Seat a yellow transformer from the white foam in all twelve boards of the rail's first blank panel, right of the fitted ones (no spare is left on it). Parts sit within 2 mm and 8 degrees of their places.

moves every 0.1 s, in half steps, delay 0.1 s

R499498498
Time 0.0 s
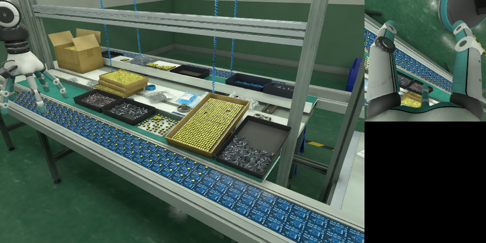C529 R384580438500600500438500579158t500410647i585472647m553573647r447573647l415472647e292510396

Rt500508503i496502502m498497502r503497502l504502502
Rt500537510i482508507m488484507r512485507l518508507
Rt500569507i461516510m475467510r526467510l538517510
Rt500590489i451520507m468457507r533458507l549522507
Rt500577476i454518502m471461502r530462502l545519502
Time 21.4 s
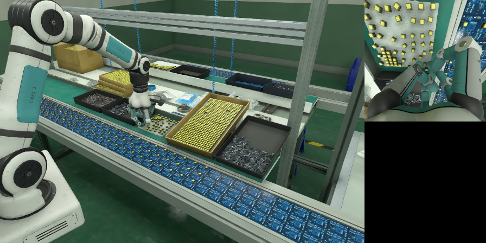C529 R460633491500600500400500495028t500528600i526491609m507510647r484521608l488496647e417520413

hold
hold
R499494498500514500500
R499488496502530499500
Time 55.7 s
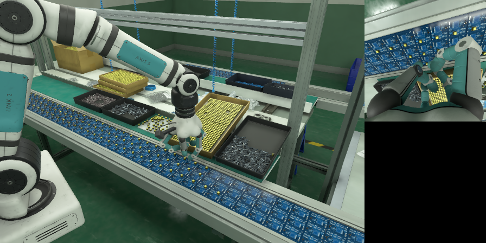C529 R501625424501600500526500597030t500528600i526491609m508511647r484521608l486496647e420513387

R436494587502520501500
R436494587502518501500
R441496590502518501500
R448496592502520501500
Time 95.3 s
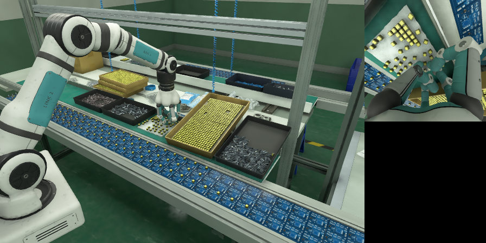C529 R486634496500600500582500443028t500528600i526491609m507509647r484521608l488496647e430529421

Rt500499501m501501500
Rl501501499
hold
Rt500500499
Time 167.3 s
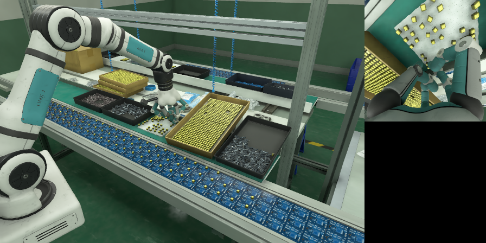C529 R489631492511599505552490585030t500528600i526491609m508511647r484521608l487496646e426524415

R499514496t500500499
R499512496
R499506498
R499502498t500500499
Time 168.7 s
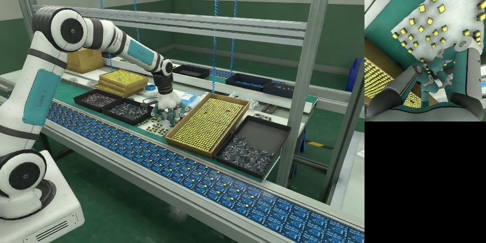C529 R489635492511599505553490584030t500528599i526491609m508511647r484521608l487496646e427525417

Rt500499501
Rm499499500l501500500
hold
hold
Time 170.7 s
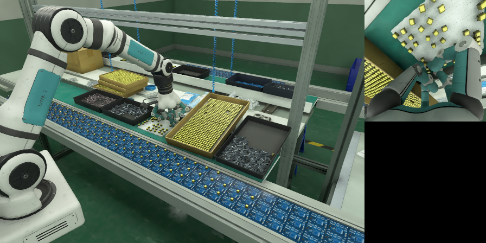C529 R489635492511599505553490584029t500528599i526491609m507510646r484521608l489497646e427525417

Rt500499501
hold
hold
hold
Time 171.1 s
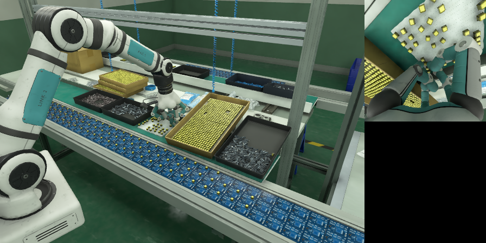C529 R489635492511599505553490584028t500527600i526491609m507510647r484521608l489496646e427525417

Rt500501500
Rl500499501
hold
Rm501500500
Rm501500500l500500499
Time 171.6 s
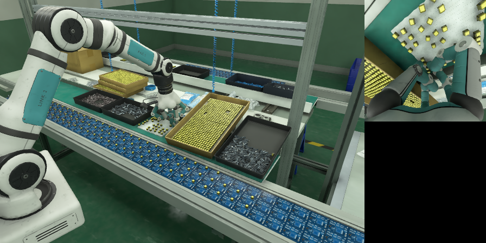C529 R489635492511599505553490584029t500528600i526491609m507510647r484521608l488496647e427525417

Rm500501500l500501499
Rm499500500
hold
hold
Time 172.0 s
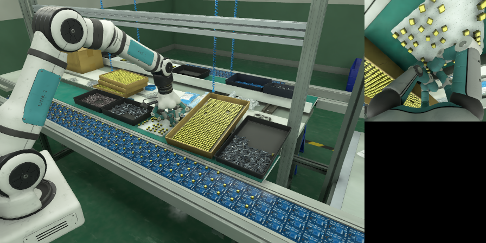C529 R489635492511599505553490584029t500528600i526491609m507510647r484521608l488496647e427525417

hold
hold
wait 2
R499492498
R499484498
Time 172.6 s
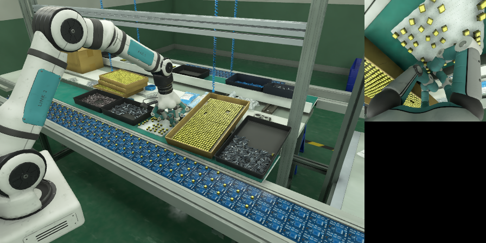C529 R489635492511599505553490584029t500528600i526491609m507510647r484521608l488496647e427525417

R499476498
R499470498
R499470496
R499474498
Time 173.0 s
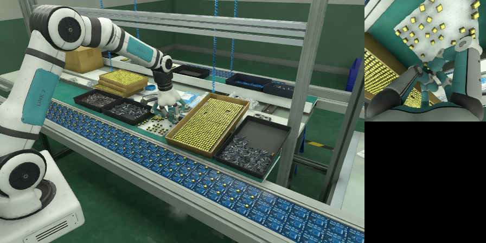C529 R489630492511599505553490584029t500528600i526491609m507510647r484521608l488496647e426524415

R499484498
hold
hold
hold
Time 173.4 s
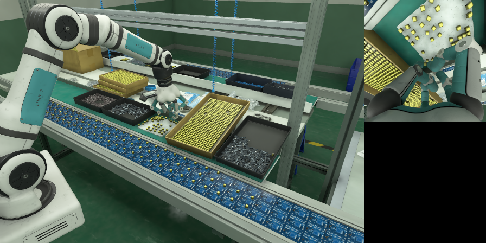C529 R489627492511599505553490584029t500528600i526491609m507510647r484521608l488496647e425523414

hold
R499488490500494500500
R494480479500490500500
R486482454500488500500
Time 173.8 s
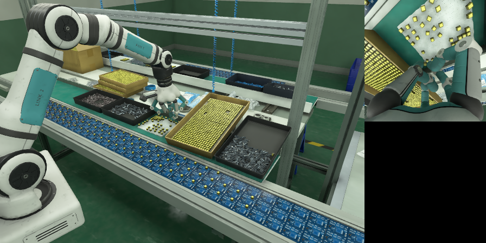C529 R489627491511599505552490585029t500528600i526491609m507510647r484521608l488496647e425523414

R475490428500486500500
R470494409500486500500
R470496400500488500500
R481498395500488500500
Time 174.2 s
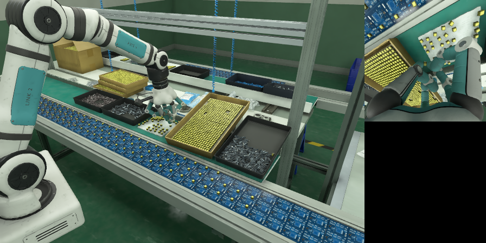C529 R484624478511599506543490590029t500528600i526491609m507510647r484521608l488496647e419516403

R497498393500488500500
R519500398498488501500
R537502403499488502500
R558502412498488501500
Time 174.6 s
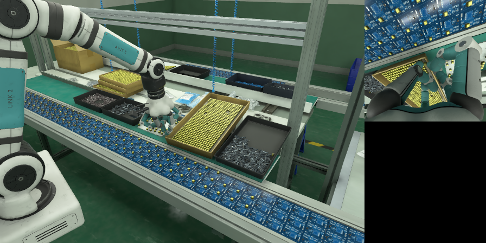C529 R484624456511599507535489593029t500528600i526491609m507510647r484521608l488496647e413511391

R570502420500488500500
R578502426500486500500
R581504429498486501500
R582502433498488499500
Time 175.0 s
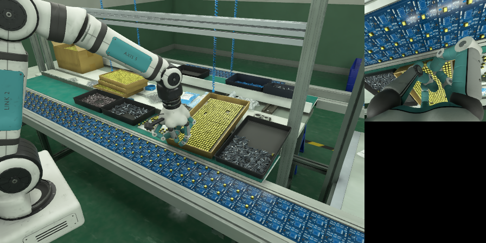C529 R498625439509599509526489596029t500528600i526491609m507510647r484521608l488496647e417512388

R582502433499488498500
R581502431499488498500
R581504431499488498500
R582506433499488498500
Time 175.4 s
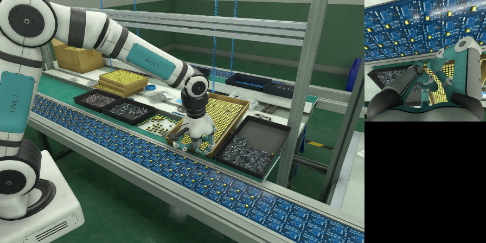C529 R516626425508599509517490598029t500528600i526491609m507510647r484521608l488496647e427515387

R578510434499488498500
R570520442499488498500
R556530452500488500500
R532536473500490500500
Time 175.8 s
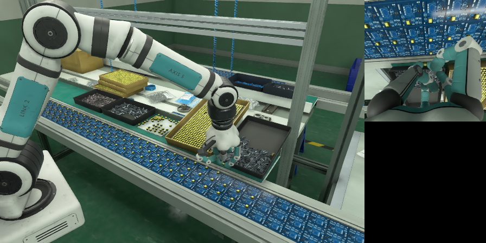C529 R533629412507599510507490599029t500528600i526491609m507510647r484521608l488496647e439520386

R510532489499492498500
R498524499
R496516501
R498512501
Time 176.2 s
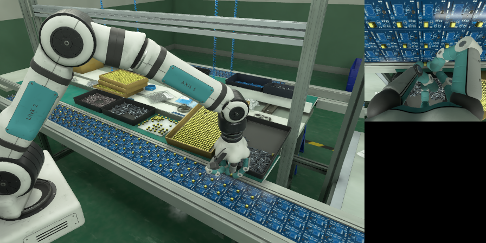C529 R537636408507599510501490599029t500528600i526491609m507510647r484521608l488496647e445524385

R498506501
R499502498
hold
hold
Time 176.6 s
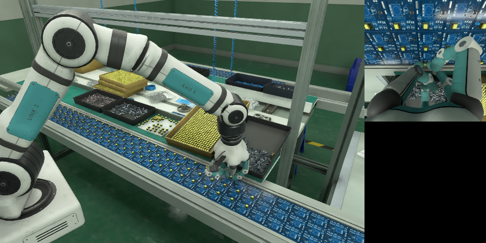C529 R537638408507599510501490599029t500528600i526491609m507510647r484521608l488496647e446524385

R498498501
hold
hold
hold
hold
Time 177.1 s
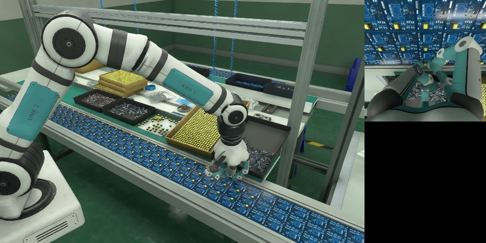C529 R537638408507599510502490599029t500528600i526491609m507510647r484521608l488496647e446524385

hold
R498498501
hold
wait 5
Rm501502500l498499500
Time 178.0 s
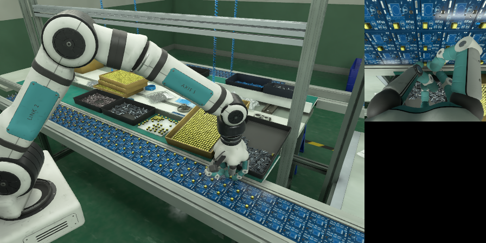C529 R537638409507599510502490599029t500528600i526491609m507510647r484521608l488496647e446524385

hold
hold
hold
hold
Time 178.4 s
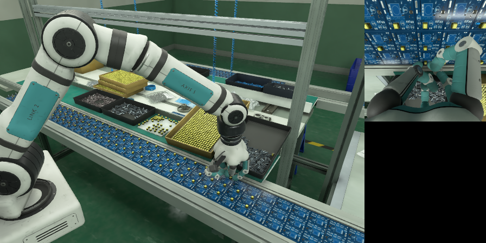C529 R537638409507599510502490599030t500528600i526491609m508512647r484521608l486495647e446524385

hold
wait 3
R498482499
R494466502500498500500
R477452516500494500500
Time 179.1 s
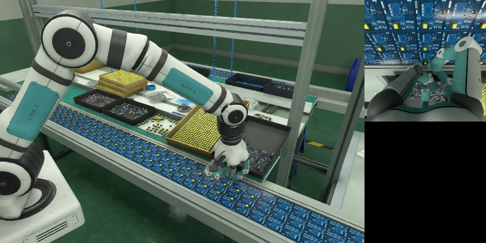C529 R537637409507599510502490599030t500528600i526491609m508512647r484521608l486495647e445524385

R457450534500488500500
R435460552500486500500
R419476563500484500500
R414488568500484500500
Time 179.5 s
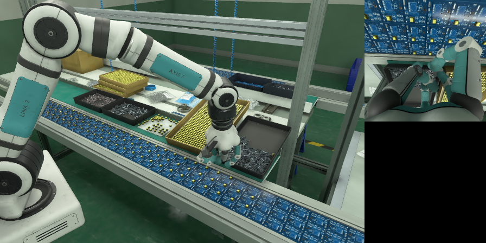C529 R529627415507599511494490599030t500528600i526491609m508512647r484521608l486495647e436519386

R413492569501486502500
R414494568501486502500
R414494568500484500500
R414494568500486500500
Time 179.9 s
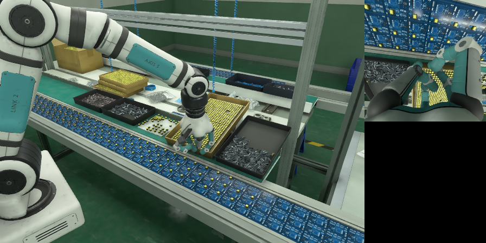C529 R510626430506599511483490598030t500528600i526491609m508512647r484521608l486495647e425514388

R413494569501486502500
R417494571502486501500
R423494576502484501500
R431494582501484502500
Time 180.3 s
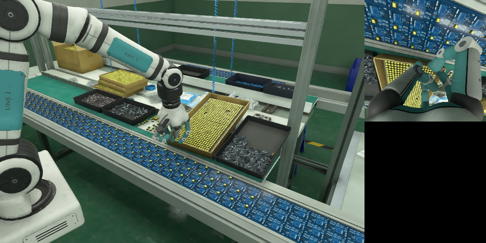C529 R492625445505599511473491596030t500528600i526491609m508512647r484521608l486495647e415512389

R439496589501486502500
R453496597502486501500
R467496602502484501500
R480500605501484502500
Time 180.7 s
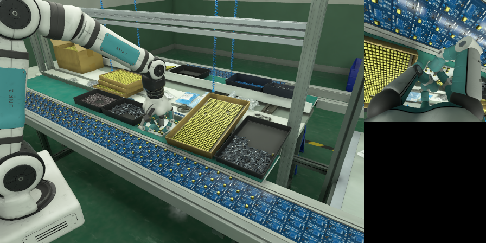C529 R478624464503599511463491592030t500528600i526491609m508512647r484521608l486495647e414512393

R487502607501486502500
R492510601502486499500
R492518587502486499500
R495526551502488499500
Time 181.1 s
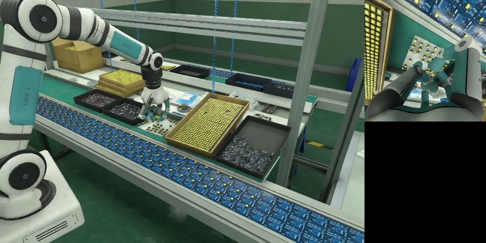C529 R474625487501599511453491588030t500528600i526491609m508512647r484521608l486495647e419517406

R498528517502490501500
R501518498
hold
hold
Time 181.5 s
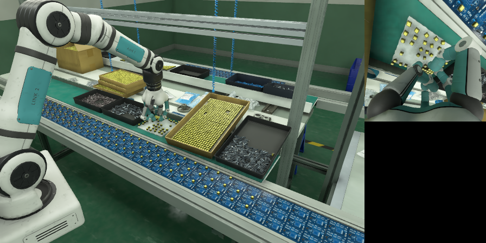C529 R473631494500599512447490584030t500528600i526491609m508512647r484521608l486495647e422521412

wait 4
R501498498
hold
hold
hold
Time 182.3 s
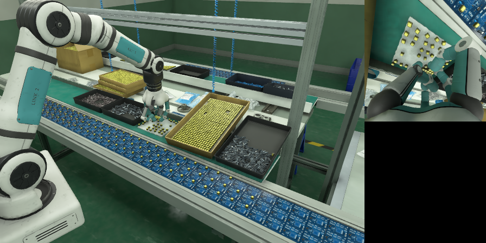C529 R474631493500599512447490584030t500528600i526491609m508512647r484521608l486495647e422521412

hold
hold
hold
R499502498t500499501
R500508500
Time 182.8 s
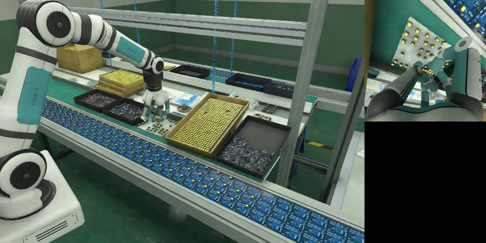C529 R474631493500599512447490584030t500528600i526491609m508512647r484521608l486495647e422521412

R500512500
R499514498t500500499
R499510496
R499506498
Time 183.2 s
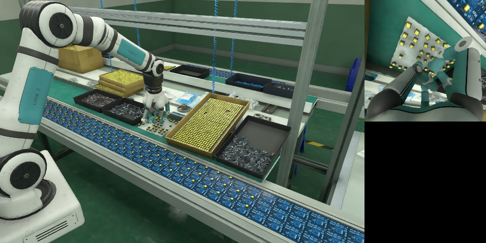C529 R474634494500599512447490584030t500527601i526491609m508512647r484521608l486495647e423521413

R499502498t500500499
R499500496
hold
hold
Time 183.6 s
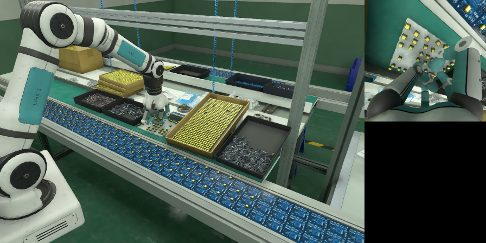C529 R474635493500599512447490584030t500527600i526491609m508512647r484521608l486495647e423521414

R501498496
hold
hold
Rt500500499
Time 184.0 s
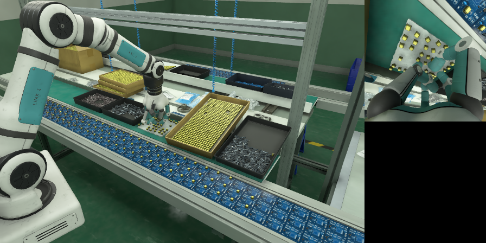C529 R474635493500599512447490584030t500527599i526491609m508512647r484521608l486495647e423521413

hold
Rt500501500
Rt500500501
hold
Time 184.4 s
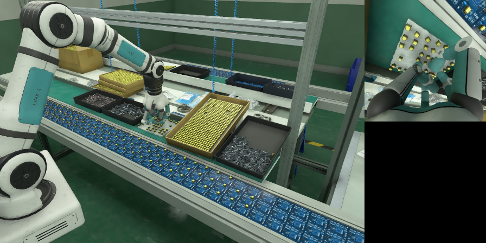C529 R474635493500599512447490584030t500528599i526491609m508512647r484521608l486495647e423521413

Rt500499501m500499500l501500500
hold
hold
hold
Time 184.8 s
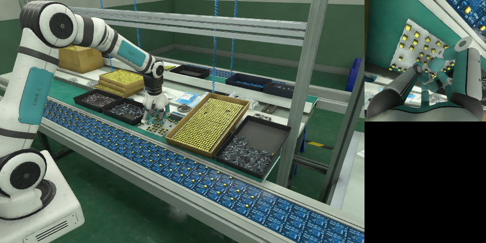C529 R474635493500599512447490584029t500527600i526491609m508511647r484521608l487495647e423521413

Rt500500499m499499500l501501500
hold
hold
Rt500501500l501500500
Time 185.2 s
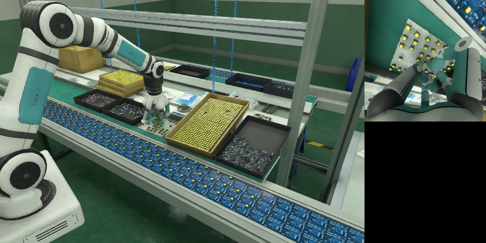C529 R474635493500599512447490584029t500527599i526491609m507510647r484521608l488496647e423521413

Rt500501501m499499500l501500500
Rt500501500
Rt500499501l501500500
hold
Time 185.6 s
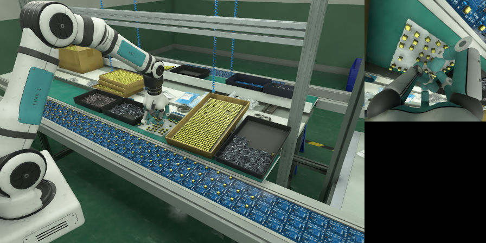C529 R474635493500599512447490584029t500528600i526491609m507510647r484521608l488496647e423521413

Rm499499500
Rm501501500
Rt500500499
hold
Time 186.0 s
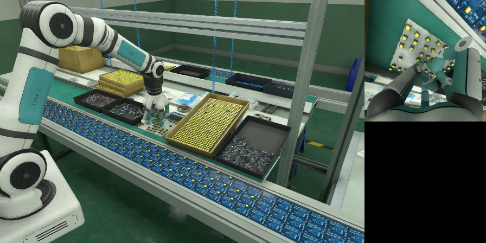C529 R474635493500599512447490584028t500527600i526491609m507510647r484521608l488496647e423521413

Rt500501498m500500499
Rt500501500m500499500
hold
hold
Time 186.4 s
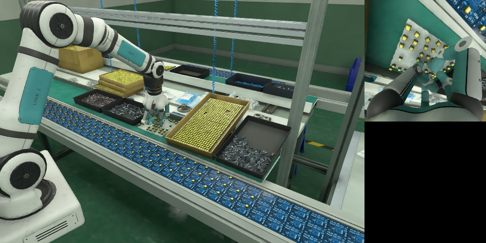C529 R474635493500599512447490584029t500528599i526491609m508510647r484521608l489496647e423521413

Rt500499501
hold
hold
hold
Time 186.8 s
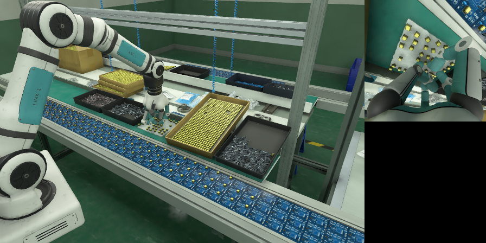C529 R474635493500599512447490584028t500527600i526491609m508510647r484521608l489496647e423521413

Rt500501500
hold
hold
Rt500500499
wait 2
Rt500499501m499499500
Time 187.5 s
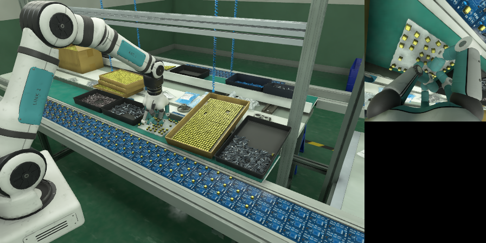C529 R474635493500599512447490584029t500528600i526491609m508510647r484521608l489496647e423521413

hold
hold
Rt500500499
Rm498499499
Rl501501500
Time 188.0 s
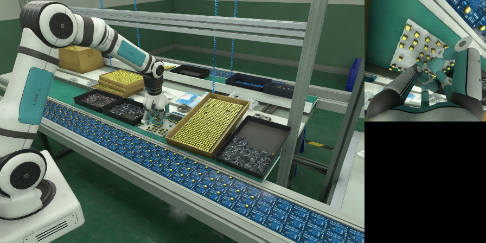C529 R474635493500599512447490584028t500527600i526491609m507509647r484521608l489496647e423521413

Rt500500499
Rt500501500
hold
hold
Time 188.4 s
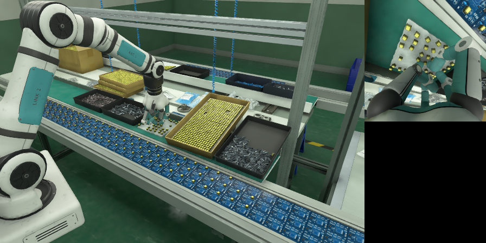C529 R474635493500599512447490584028t500527599i526491609m506509647r484521608l489496647e423521413

Rt500499501
hold
hold
hold
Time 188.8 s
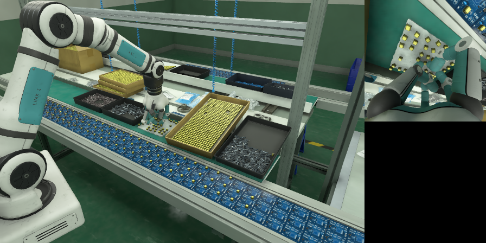C529 R474635493500599512447490584028t500527600i526491609m506509647r484521608l489496647e423521413

Rt500500499
hold
hold
R499492498
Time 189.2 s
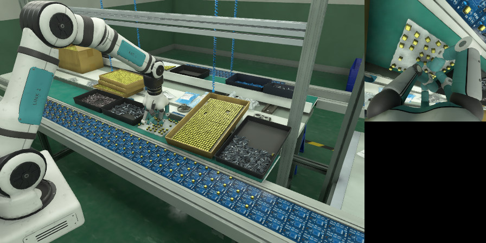C529 R474635493500599512447490584027t500527599i526491609m506509647r484521608l489496647e423521413

R499484498
R499476498
R499470498
R499470498
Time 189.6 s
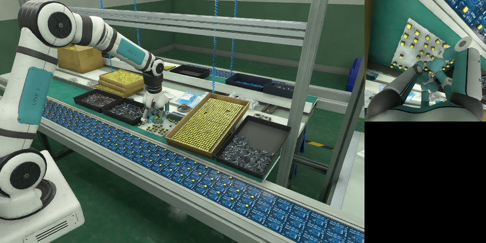C529 R474632493500599512447490584027t500527599i526491609m506509647r484521608l489496647e422521412

R499474498
R499484496
hold
R499498498
